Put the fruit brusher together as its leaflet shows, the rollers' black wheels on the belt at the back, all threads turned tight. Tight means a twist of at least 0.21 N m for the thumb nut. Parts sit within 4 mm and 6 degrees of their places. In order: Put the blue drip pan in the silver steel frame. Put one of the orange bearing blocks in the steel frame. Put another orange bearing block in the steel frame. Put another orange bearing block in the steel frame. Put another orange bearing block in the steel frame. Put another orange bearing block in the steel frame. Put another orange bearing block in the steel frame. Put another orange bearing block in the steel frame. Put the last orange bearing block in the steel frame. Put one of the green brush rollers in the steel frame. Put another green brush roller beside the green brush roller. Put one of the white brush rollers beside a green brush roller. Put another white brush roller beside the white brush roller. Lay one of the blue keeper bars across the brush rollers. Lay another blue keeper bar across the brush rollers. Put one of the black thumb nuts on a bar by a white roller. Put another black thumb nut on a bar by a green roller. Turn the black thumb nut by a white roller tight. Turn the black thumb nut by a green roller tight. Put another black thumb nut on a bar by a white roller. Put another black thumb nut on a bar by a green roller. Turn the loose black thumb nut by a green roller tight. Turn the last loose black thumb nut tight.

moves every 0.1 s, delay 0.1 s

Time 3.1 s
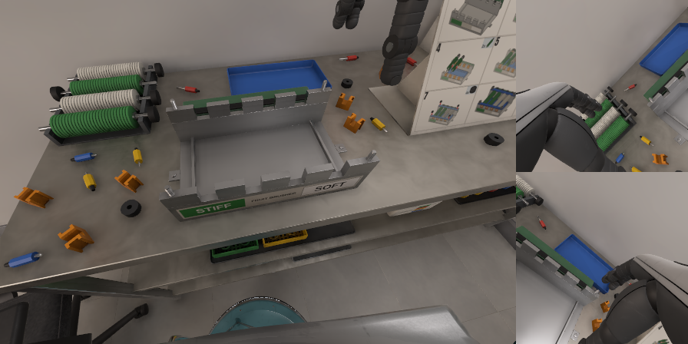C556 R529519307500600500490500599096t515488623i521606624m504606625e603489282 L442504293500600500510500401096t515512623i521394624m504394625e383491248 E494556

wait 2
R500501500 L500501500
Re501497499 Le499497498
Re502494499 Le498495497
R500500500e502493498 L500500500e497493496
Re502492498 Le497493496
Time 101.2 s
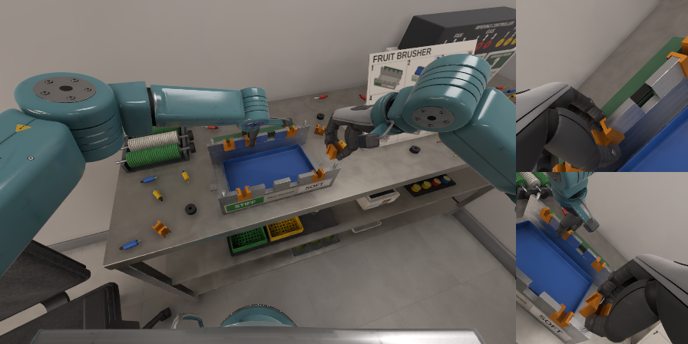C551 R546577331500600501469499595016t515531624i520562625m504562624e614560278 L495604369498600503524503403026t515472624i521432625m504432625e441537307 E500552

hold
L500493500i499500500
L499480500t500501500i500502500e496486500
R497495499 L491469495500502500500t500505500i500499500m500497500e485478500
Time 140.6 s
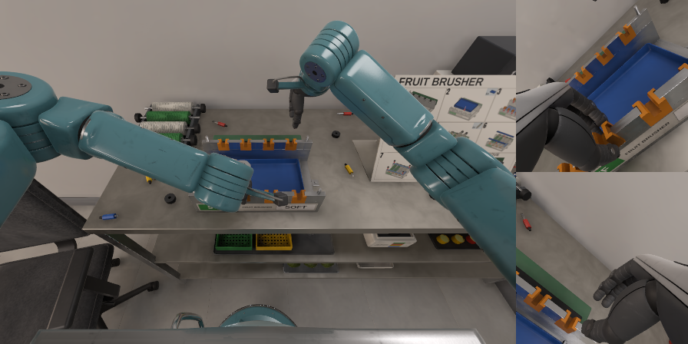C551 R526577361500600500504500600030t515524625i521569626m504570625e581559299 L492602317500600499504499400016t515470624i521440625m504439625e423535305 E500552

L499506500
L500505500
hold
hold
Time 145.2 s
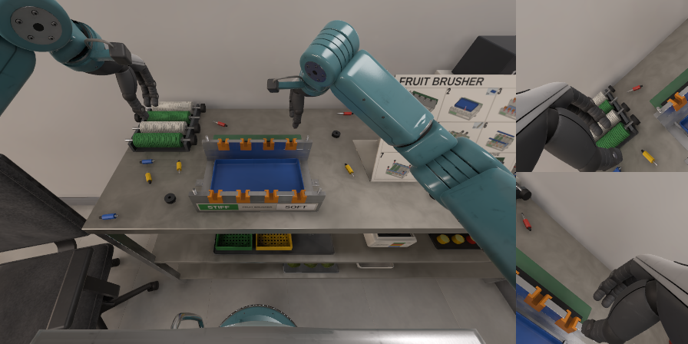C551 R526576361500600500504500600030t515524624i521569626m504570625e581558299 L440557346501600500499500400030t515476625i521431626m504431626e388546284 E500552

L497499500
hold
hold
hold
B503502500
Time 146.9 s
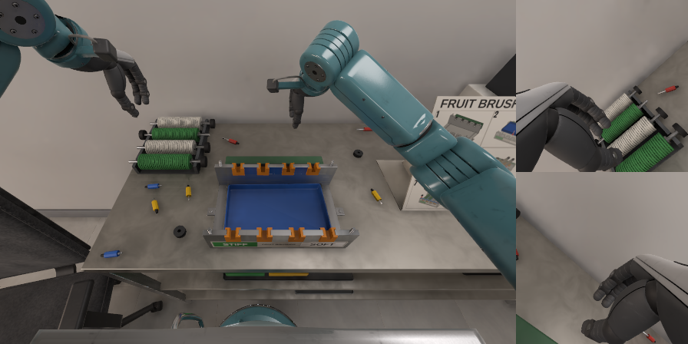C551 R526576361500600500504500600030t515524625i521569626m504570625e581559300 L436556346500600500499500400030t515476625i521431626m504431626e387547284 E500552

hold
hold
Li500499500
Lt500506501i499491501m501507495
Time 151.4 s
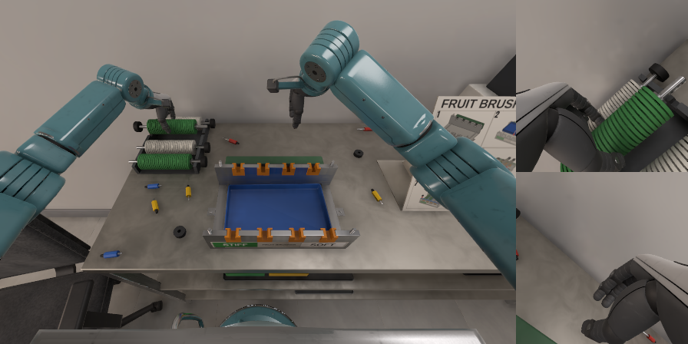C551 R526577361500600500504500600030t515524625i521569626m504570625e581558299 L428599387500600500499500400027t515482624i515424625m506456568e406559294 E500552

L512461485500509500500
L520464477500515500500m500500497
L528472467500521500500e483495491
L535479460500526500500e483498489
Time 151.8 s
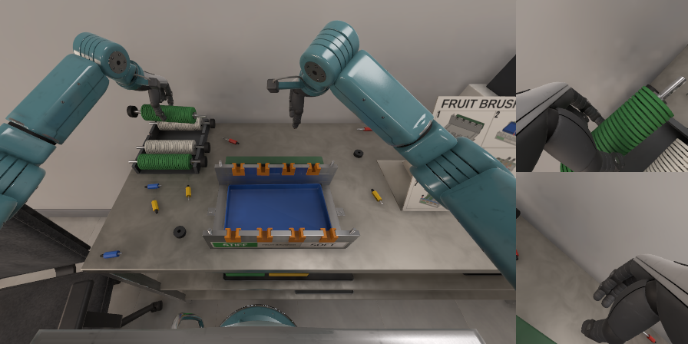C551 R526577361500600500504500600030t515524625i521569626m504570625e581558299 L433583381500600500486500401027t515482624i515424625m506456565e402555292 E500552

L538484456499529500500t502481496m500499499
L539485455499529500500
L539486454499529500500
L539486454499529499500
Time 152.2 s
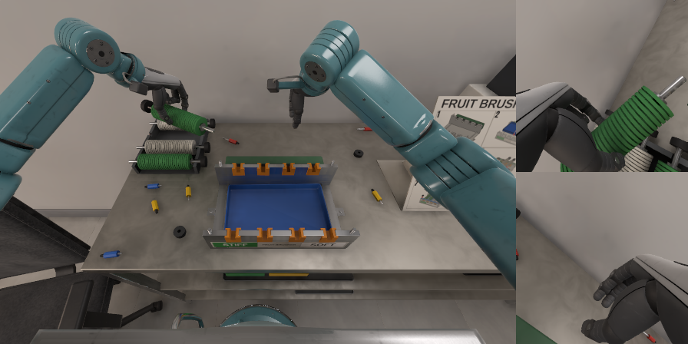C551 R526576361500600500504500600030t515524625i521569626m504570625e581558299 L449576363499600501448500414027t515482624i515424625m506456563e396554288 E500552

L539486455499530499500
L539486455499530500500
L540485455499529500500
L540486455499529499500
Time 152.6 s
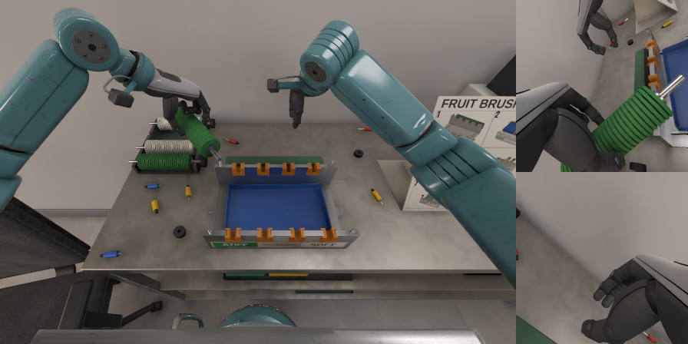C551 R526577361500600500504500600030t515524625i521569626m504570625e581558299 L465570343499600501417500444027t516482624i515424625m506455563e397554289 E500552

L540489454499530499500
L538496456499529500500
L532516464500523500500
L523538474500517499500
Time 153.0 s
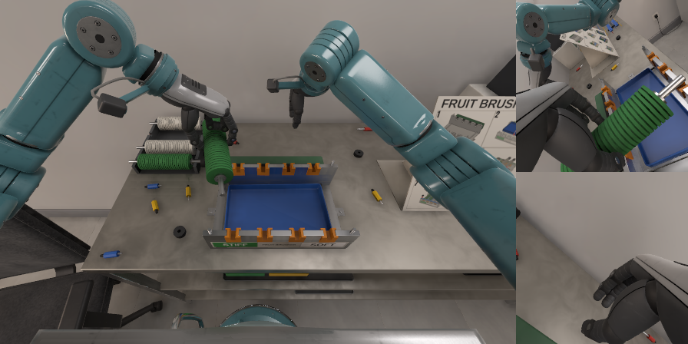C551 R526577361500600500504500600030t515524625i521569626m504570625e581558299 L481566324499600500401499484027t516482624i515424625m506455563e404555294 E500552

L512552486499509499500
L504554495499503499500
L501544499
L500530499500500500500
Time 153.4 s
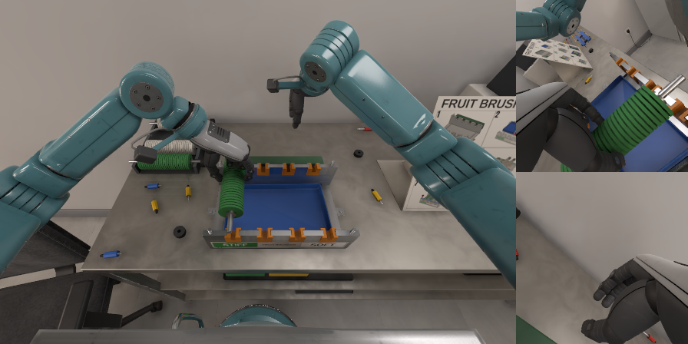C551 R526577361500600500504500600030t515524625i521569626m504570625e581558299 L488586316500600500400500500027t516482624i515424625m506455563e406566289 E500552

L500515500
hold
hold
hold
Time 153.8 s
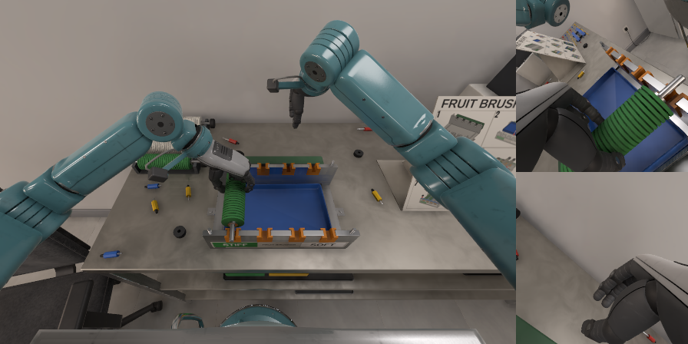C551 R526576361500600500504500600030t515524625i521569626m504570625e581558299 L488594316500600500400500500027t516482624i515424625m506455563e405570287 E500552

hold
hold
L501499500500501500500
hold
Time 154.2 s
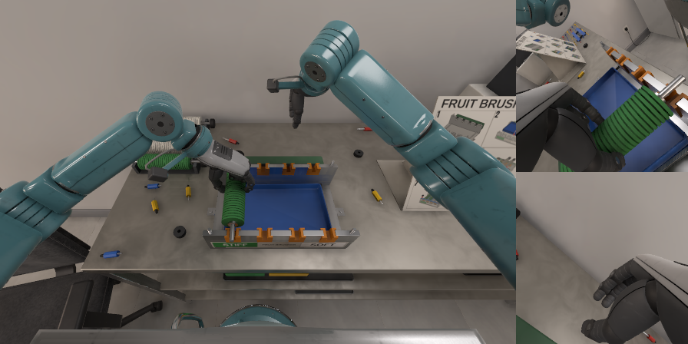C551 R526577361500600500504500600030t515524625i521569626m504570625e581558299 L488594316500600500400500500027t516482624i515424625m506455563e405570287 E500552

L501500500
L500503499
L500505499
L500505500
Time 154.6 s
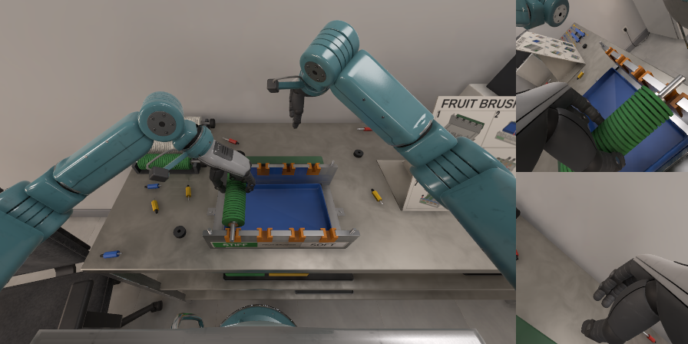C551 R526577361500600500504500600030t515524625i521569626m504570625e581558299 L488594316500600500400500501027t516482624i515424625m506455563e405570287 E500552

L500504500
L500504500
L500505500
L500505500
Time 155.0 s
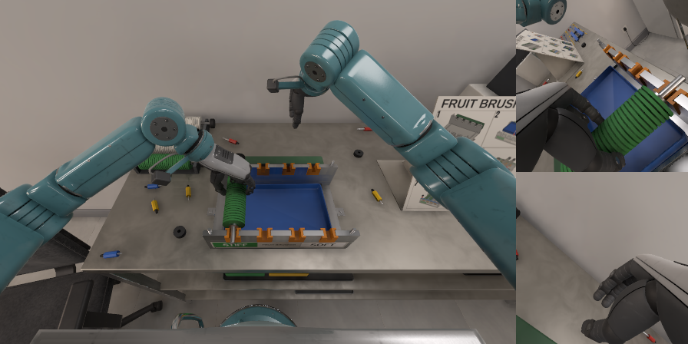C551 R526577361500600500504500600030t515524625i521569626m504570625e581558299 L488597316500600500400500501027t516482624i515424625m506455563e405571286 E500552

L500505500
L500504500
L500502500
hold
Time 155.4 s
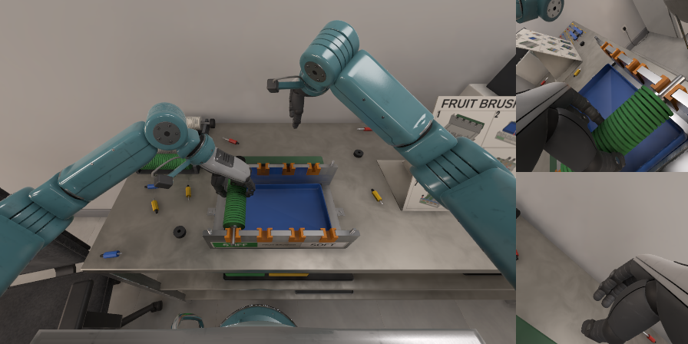C551 R526577361500600500504500600030t515524625i521569626m504570625e581558299 L488600316500600500400500501027t516482624i515424625m506455563e405572285 E500552

hold
L500500500t500490499i501510499
Lt500501500i500501500
Li500499500
Lt500501500i500499500
Lt500501500i500498500
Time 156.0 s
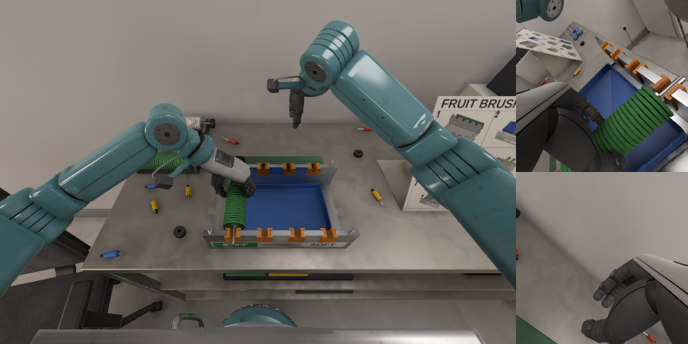C551 R526577361500600500504500600030t515524625i521569626m504570625e581558299 L488600316500600500400500501030t516484624i515422626m506455563e405572285 E500552

Lt500502500i500498500
Lt500505500i500496500m500501504
Lt500504500i500497500m500502507
Lt500502500m500502507
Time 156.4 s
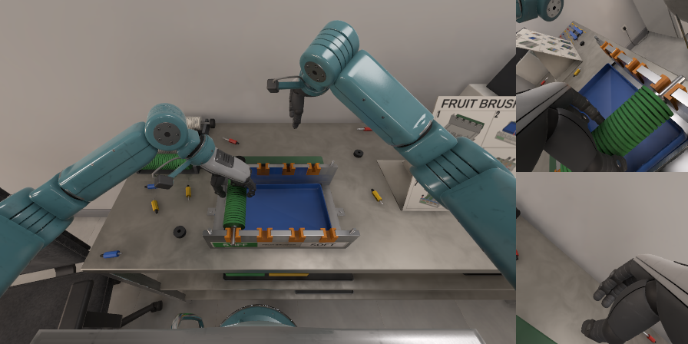C551 R526577361500600500504500600030t515524625i521569626m504570625e581558299 L488600316500600500400500501035t515487624i515419626m506456565e405572285 E500552

Lm500500506
L500493500m500499505
L500480500e499488507
L498466504500496500500t500494500i500506500
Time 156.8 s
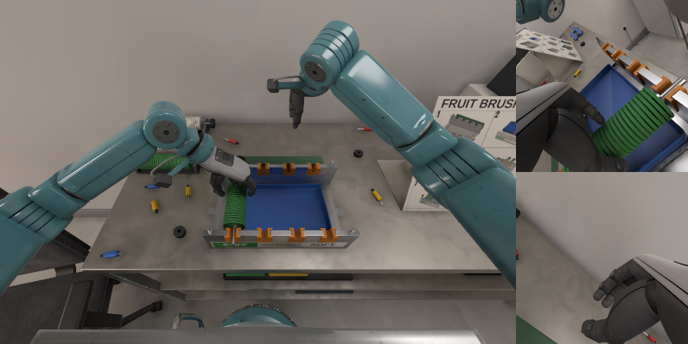C551 R526577361500600500504500600030t515524625i521569626m504570625e581558299 L488597316500600500400500501036t515488624i515418625m506457573e405572286 E500552

L495456513500489500500t499489500i500511500
L491457522500480500500t500496500i501504500
L488466529500473500500i500501500
L487474533500470500500t500497500i500504500
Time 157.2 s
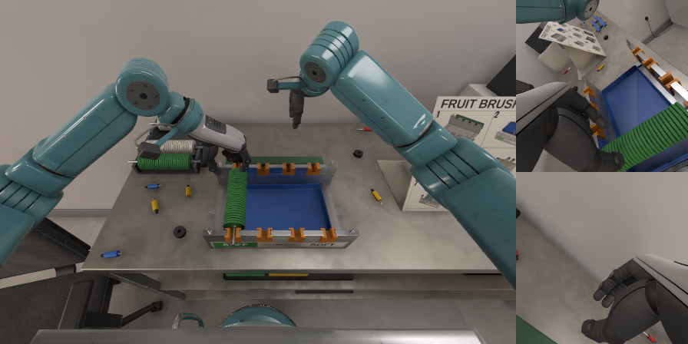C551 R526577361500600500504500600030t515524625i521569626m504570625e581559299 L485580323500600500402500480026t515481624i515425626m506457574e404563290 E500552

L487476534500469500500
L487476534500469500500i500504500
L487477534500470500500t500493499i500508499m500500499
L489480529501474500500t500499500i500501500m500500501
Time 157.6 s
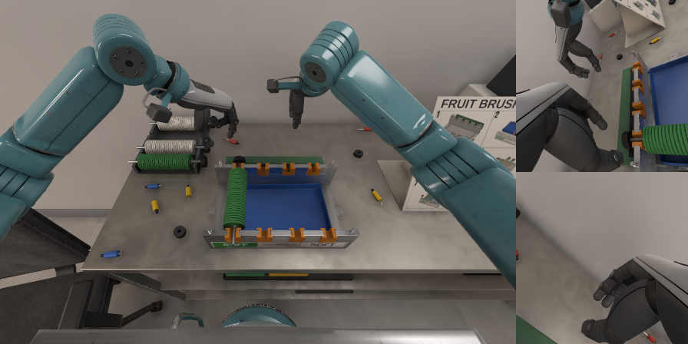C551 R526577361500600500504500600030t515524625i521569626m504570625e581559299 L480571336500600500418500443021t515479625i515429626m506457574e404557293 E500552

L492485522501480500500i500499500m500500501
L495491513500488500500
L498496505500495500500
hold
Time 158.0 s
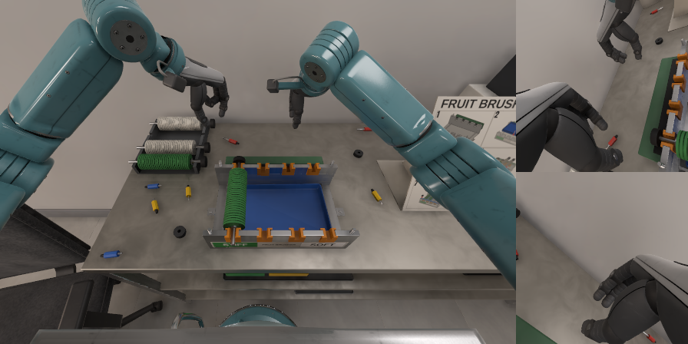C551 R526577361500600500504500600030t515524625i521569626m504570625e581559299 L476564346500600500440500420019t515477624i515430626m506457575e407552296 E500552

L500500500
hold
B500503503
B500513511
B499527522
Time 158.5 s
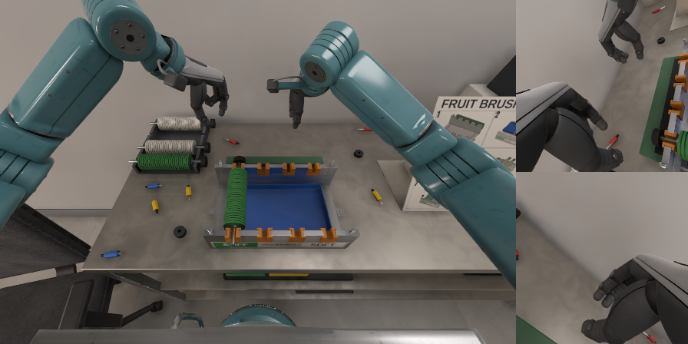C551 R526577361500600500504500600030t515524625i521569626m504570625e581559299 L476564346500600500440500420019t515477624i515430626m506457575e406552296 E500552

B499540532
B498550540
B498556545
B498558547
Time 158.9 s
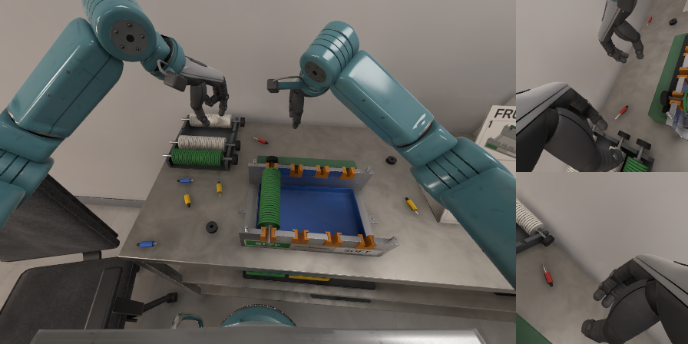C551 R526577361500600500504500600030t515524625i521569626m504570625e581559299 L476564346500600500440500420019t515477624i515430626m506457575e406552296 E500552

B498557546
B498552543
B498544536
B499532527
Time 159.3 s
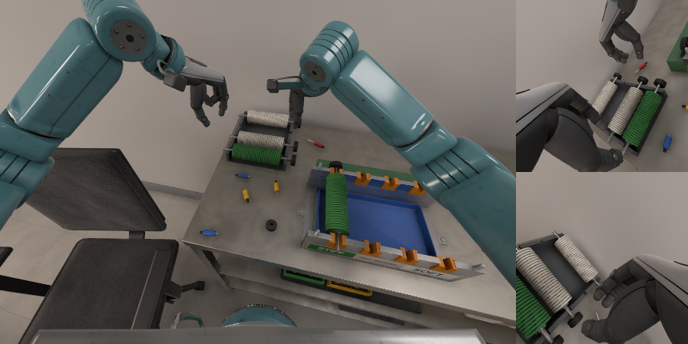C551 R526577361500600500504500600030t515524624i521569626m504570625e582558299 L476564346500600500440500420019t515477624i515430626m506457575e407552296 E500552

B499519516
hold
hold
hold
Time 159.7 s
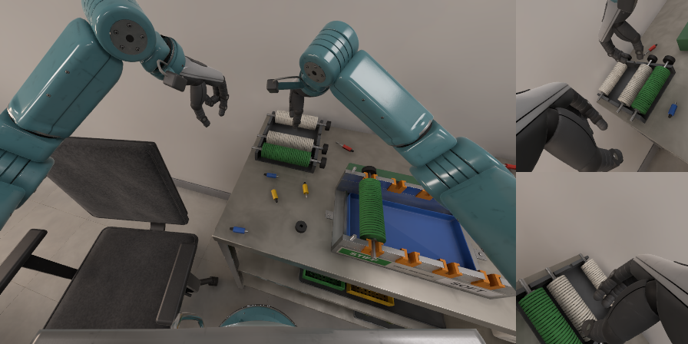C551 R527577361501600500504500600030t515524625i521569626m504570625e582558299 L477564346501600500440500420019t515477624i515430626m506457575e407552296 E500552

hold
hold
hold
hold
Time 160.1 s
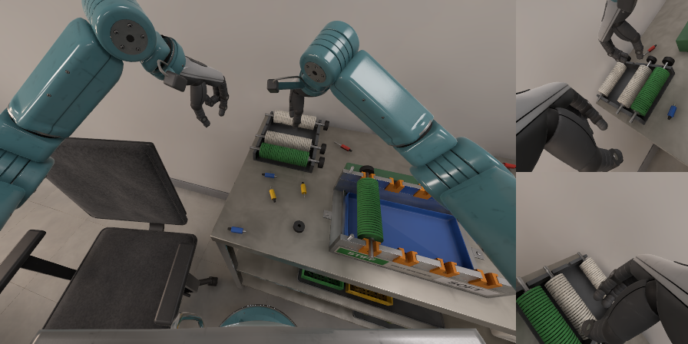C551 R526577361500600500504500600030t515524625i521569626m504570625e581559299 L476564346500600500440500420019t515477624i515430626m506457575e407552296 E500552

Ri500501500
Rt500494501i500508501m500494497
Rt500482502i498520502m501480483
Rt500471500i496530499m502475465
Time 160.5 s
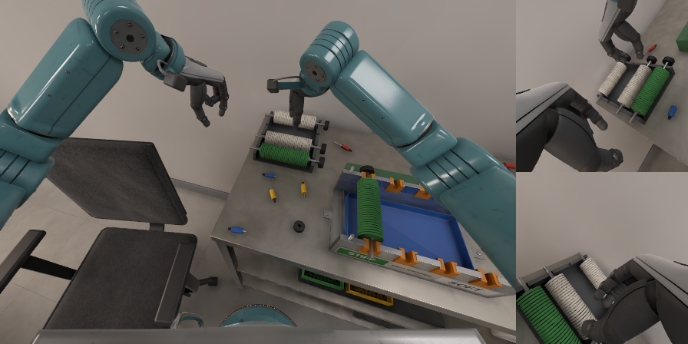C551 R526577361500600500504500600031t515523625i521571626m504568624e581559299 L476564346500600500440500420019t515477624i515430626m506457575e407552296 E500552

Rt500471498i495527497m502483457
Rt500480496m501496472
Rm500499488
Rm500500494
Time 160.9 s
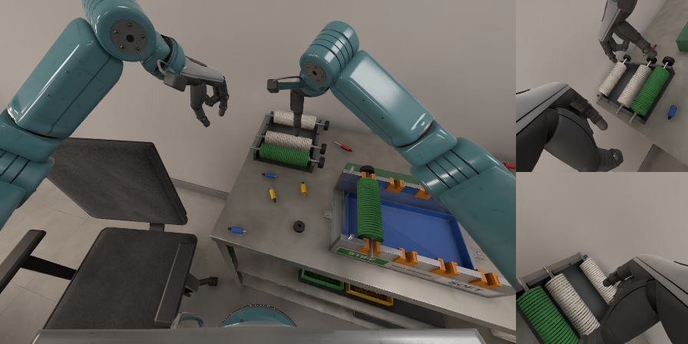C551 R526577361500600500504500600068t515491624i516604624m506544580e581559299 L476564346500600500440500420019t515477624i515430626m506457575e407552296 E500552

Rt500499500
hold
R500501500t500506502i500494502
R499511501500504500500t500513501i500489501
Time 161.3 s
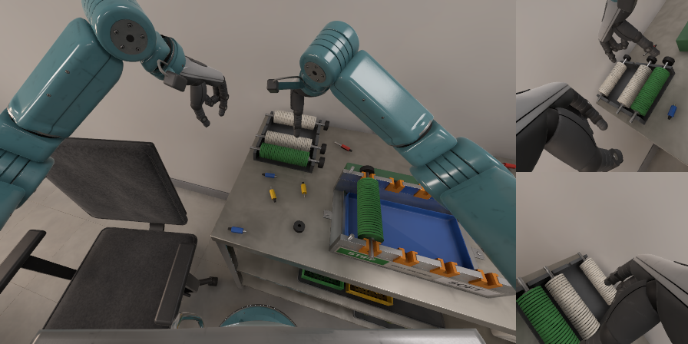C551 R526577361500600500504500600072t515488623i516605624m506544574e581559299 L476564346500600500440500420019t515477624i515430626m506457575e407552296 E500552

R498524501500509500500t500510501i500485501
R496538502500514500500t500511500i500489500
R495548503500517500500t500511500i500490500
R495545502500514500500t500511500i500495500
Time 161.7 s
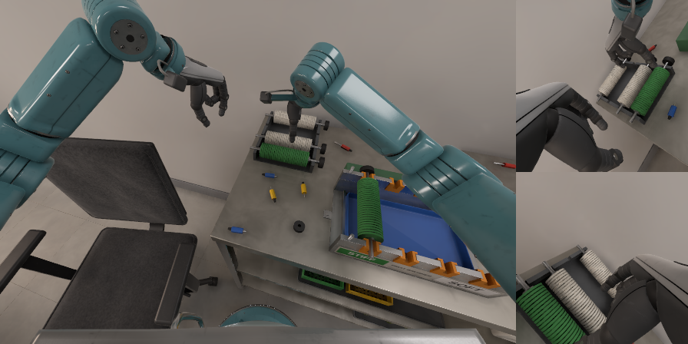C551 R526586362500600500516500599052t515500625i516590626m506544574e579563298 L476564346500600500440500420019t515477624i515430626m506457575e407552296 E500552

R498534501500507500500t500509500i500496500
R500519500500503500500t500503500i500496500
R500507500t500503500
Rt500503500i500496500
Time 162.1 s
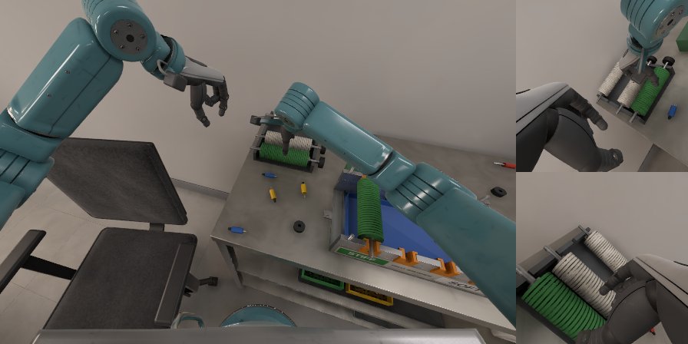C551 R524601362500600499530501596037t515511625i516583626m506544574e574570296 L476564346500600500440500420019t515477624i515430626m506457575e407552296 E500552

Rt500499500i500499500
R500500500t500501500i500498500
R500508500i499500500
R500518500t500501500
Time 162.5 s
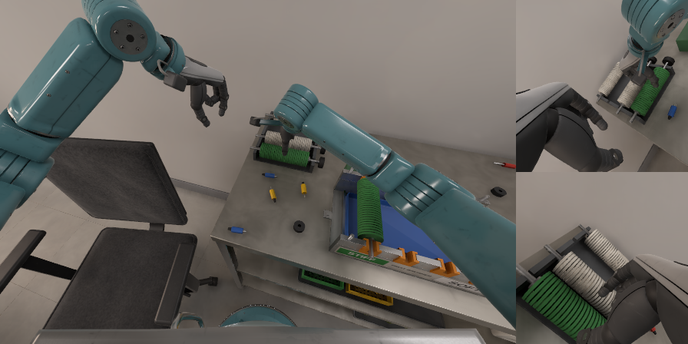C551 R524602362500600500530500596034t515513625i516580626m506544574e574570296 L476564346500600500440500420019t515477624i515430626m506457575e407552296 E500552

R499522500e502506496
R499521500t500501500i500498500
R500514500t500505500i500495500
R500506500i500495500
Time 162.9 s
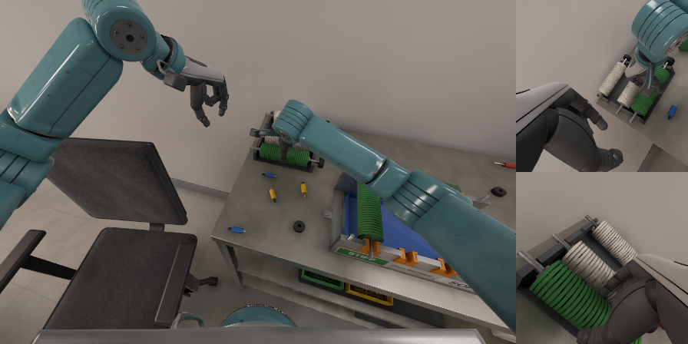C551 R524611362500600499530501596033t515514625i515579626m506544574e574572294 L476564346500600500440500420019t515477624i515430626m506457575e407552296 E500552

Rt500505500i500499500
Rt500504499i501494499
Rt501511498i502487498m500500497
R500500500t501517497i502480496
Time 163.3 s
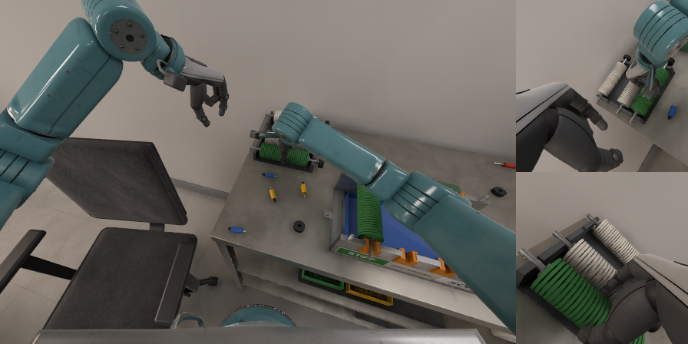C551 R524611362500600500530500596029t515517625i515577626m506544574e574573294 L476564346500600500440500420019t515477624i515430626m506457575e407552296 E500552

R500490500t501518497m500500497
R500478500t501519497i502480496m500500497
R500468500m500500497
R501463499501499500500t501519496m500500497
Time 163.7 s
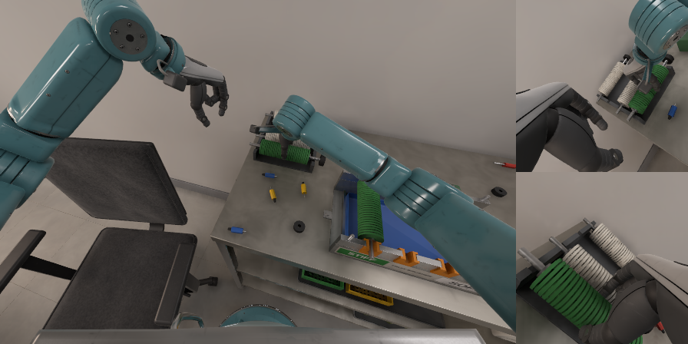C551 R524605362500600500530500595027t515517624i515575625m506544569e574572294 L476564346500600500440500420019t515477624i515430626m506457575e407552296 E500552

R504460496500497500500m500500497
R508459493500494500500
R517464484500487500500m500500497e529488498
R528471473500480500500e546492488
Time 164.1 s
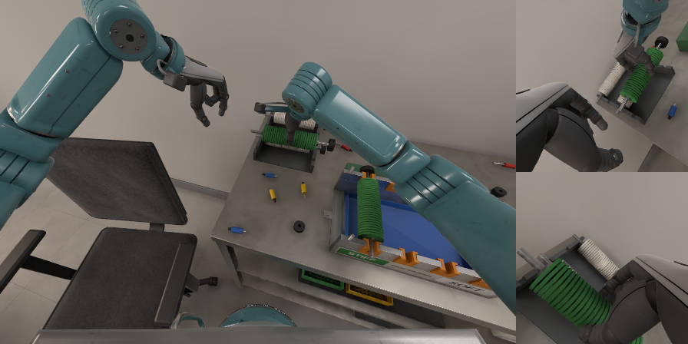C551 R526589360500600500522500597027t515518624i516575625m506544566e577566297 L476564346500600500440500420019t515477624i515430626m506457575e407552296 E500552

R537481466500474500500m500501497e557498477
R541492461499470500500e563500466
R543497459499468500500
R543497458499468500500
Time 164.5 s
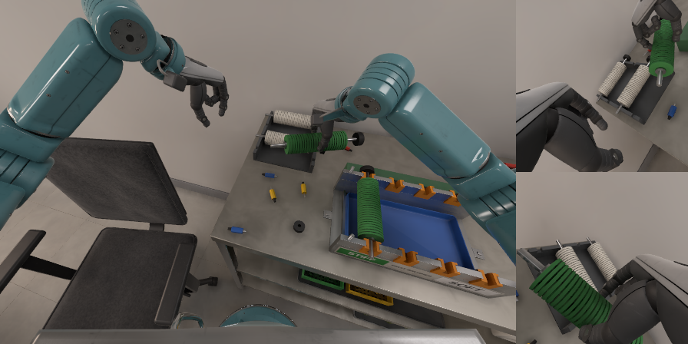C551 R542582345500600500483500599027t515518624i516575625m506545563e600564288 L476564346500600500440500420019t515477624i515430626m506457575e407552296 E500552

R543496458499468500500
R544497458499468500500
R544497459499468500500
R543497459499468500500
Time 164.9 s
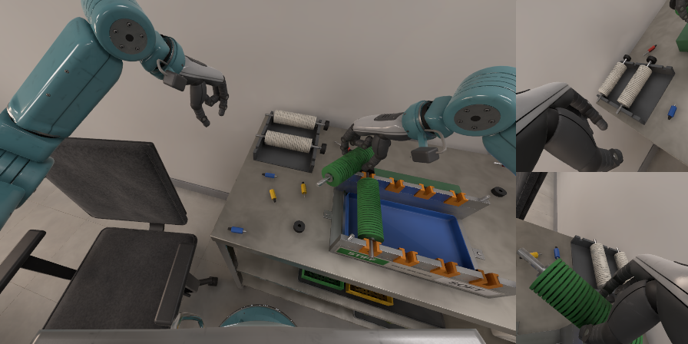C551 R561581326500600500440500580027t515518624i516575625m506545563e624558265 L476564346500600500440500420019t515477624i515430626m506457575e407552296 E500552

R543497459500468501500
R543497459500469501500
R538509465500473500500
R530525473499479500500
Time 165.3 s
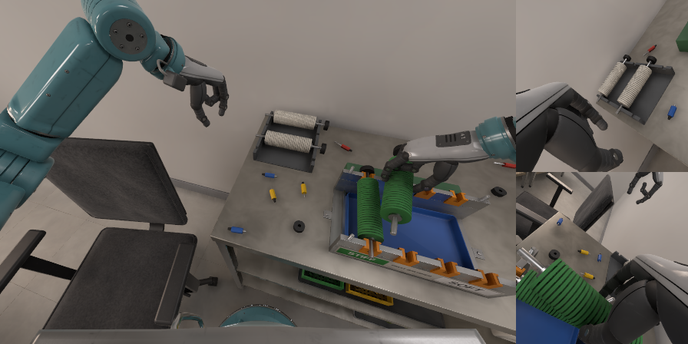C551 R577580311500600500413500549027t515518624i516575625m506545563e636538241 L476564346500600500440500420019t515477624i515430626m506457575e407552296 E500552

R518533484499487500500
R508531494
R502520499
hold
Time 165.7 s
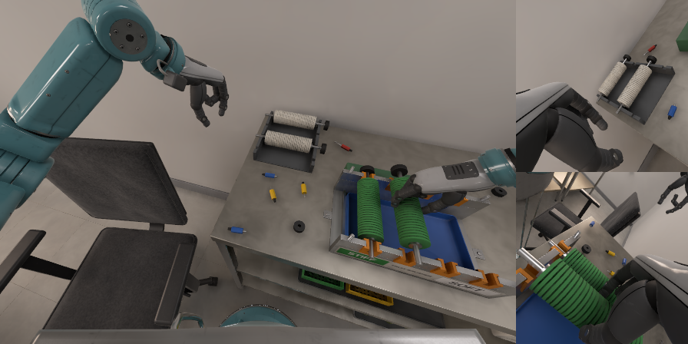C551 R585594303500600500404500529027t515518624i516575625m506545563e637529235 L476564346500600500440500420019t515477624i515430626m506457575e407552296 E500552

hold
Rt502519496
hold
R499498500500501500500
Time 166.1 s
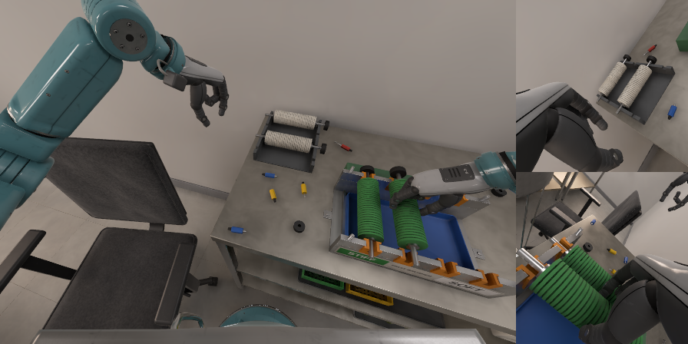C551 R585594303500600500404500529027t515518624i516575625m506545563e637530236 L476564346500600500440500420019t515477624i515430626m506457575e407552296 E500552

R499497500
R499499499500501500500
R500502499
R500504500
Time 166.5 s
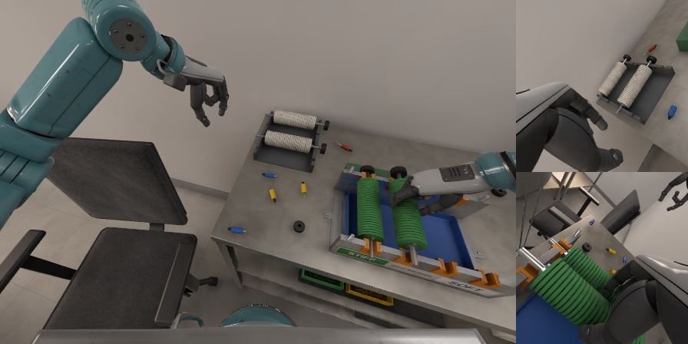C551 R585594303500600500405500531027t516518624i516575625m506545563e637529236 L476564346500600500440500420019t515477624i515430626m506457575e407552296 E500552

R500505501
R500505500
R500505500
R500504500
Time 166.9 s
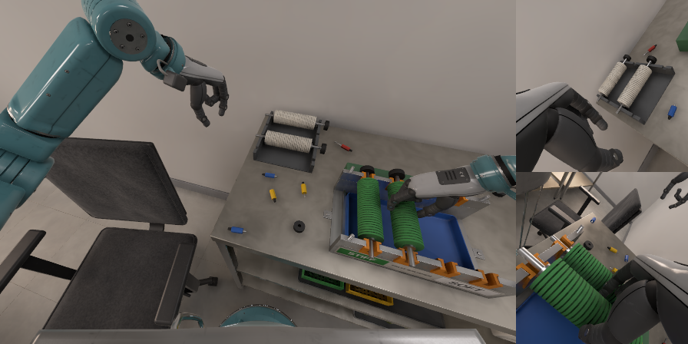C551 R585596303500600500405500531027t516518624i516575625m506545563e637530236 L476564346500600500440500420019t515477624i515430626m506457575e407552296 E500552

R500504500
R500505499
R499505499
hold
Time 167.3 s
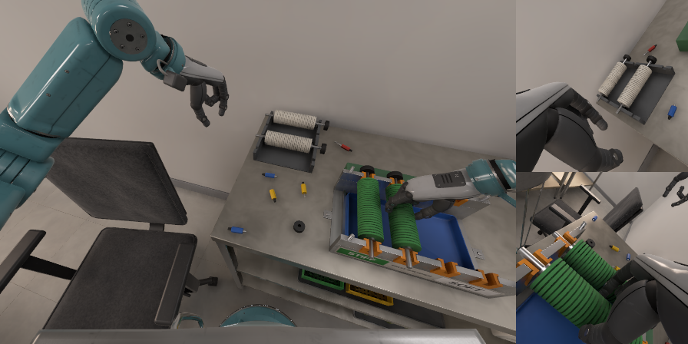C551 R585599303500600500405500531027t516518624i516575625m506545563e637531236 L476564346500600500440500420019t515477624i515430626m506457575e407552296 E500552

R500500500
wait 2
R500500500t502512498i501488498
Rt500502500i500498500
Rt500499500i500501500
Rt500499500i500501500
Rt500498500i500502500
Rt500498500i500502500
Rt500495500i500505500m500499503
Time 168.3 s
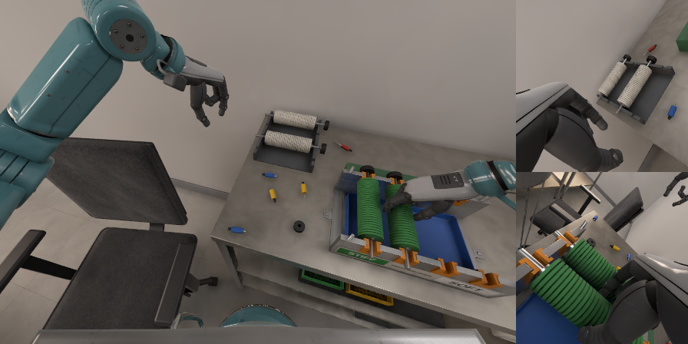C551 R585599303500600500405500531031t516515625i515577626m506545563e637532236 L476564346500600500440500420019t515477624i515430626m506457575e407552296 E500552

Rt500497500i500504500m500499506
hold
Rm500500506
R500495500m500500506
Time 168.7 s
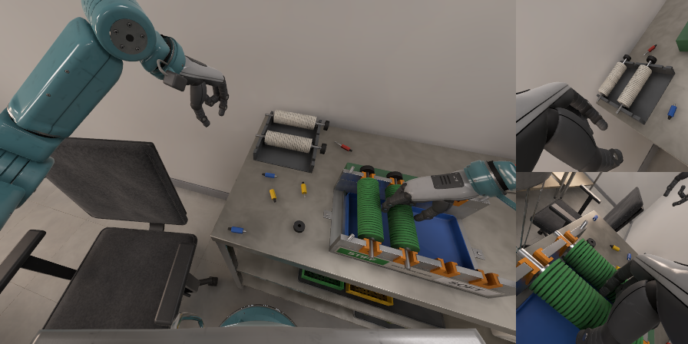C551 R585599303500600500405500531036t516512625i515582626m506544568e637532236 L476564346500600500440500420019t515477624i515430626m506457575e407552296 E500552

R500484501
R497472505500503500500t500502500i500499500m500500503
R489466514500509500500t500506500i500494500m500499500
R480470525500515500500t500501500i500499500m500500501
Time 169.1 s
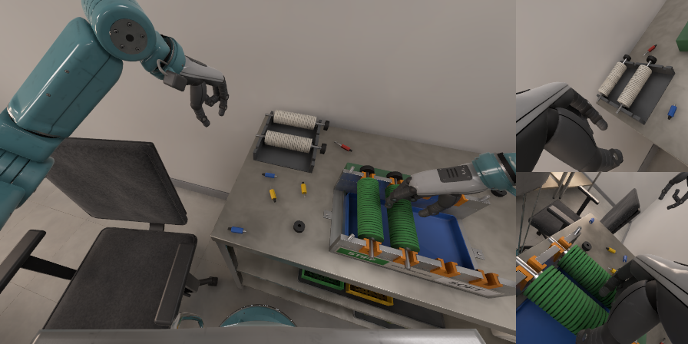C551 R584593304500600500405500532036t516512625i515582626m506544574e637530236 L476564346500600500440500420019t515477624i515430626m506457575e407552296 E500552

R472486537499522500500e493549532
R467498545500527500500e485556543
R463502548501529500500
R463503548500530501500
